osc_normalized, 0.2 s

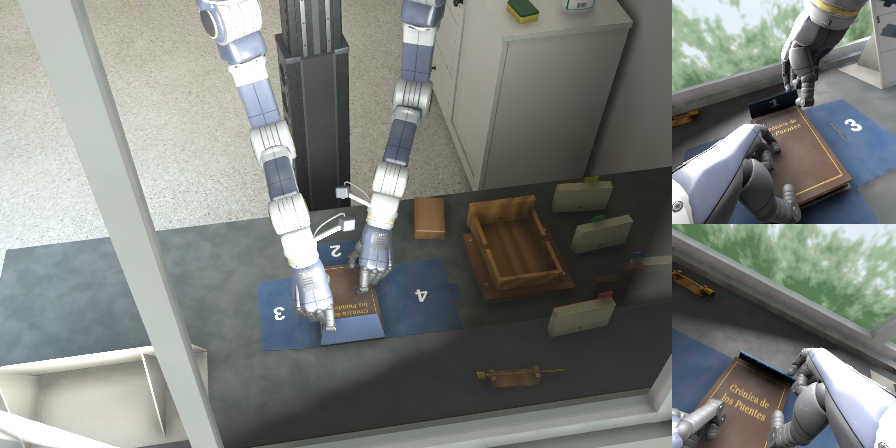R 547 -151 72, -11 25 -96, 98 -16 -15, 34, tips 16 14 110, 15 83 110, 6 43 74, -10 40 66, -21 39 60. L 453 -77 28, -6 -43 -90, -99 15 0, 30, tips 16 -16 107, 16 -78 107, 6 -43 74, -10 -40 66, -21 -39 59. Base. Camera 1387 -357 1285, -65 17 -74, 28 96 -3

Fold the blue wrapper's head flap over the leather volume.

[-0.103, 0.005, -0.003, 0.017, -0.009, 0.026, 0.19, -0.003, -0.009, 0.015, -0.005, 0.026, 0.031, 0.000, 0.000, 0.000, 0.000, 0.000, 0.000, 0.000, 0.000, 0.000, 0.000, 0.000, 0.000, 0.000, 0.000, 0.000, 0.38, 0.006, -0.003, 0.005, 0.000, 0.000, 0.000, 0.000, 0.000, 0.000, 0.000, 0.000, 0.000, 0.000, 0.000, 0.000, 0.000, 0.000, 0.000]
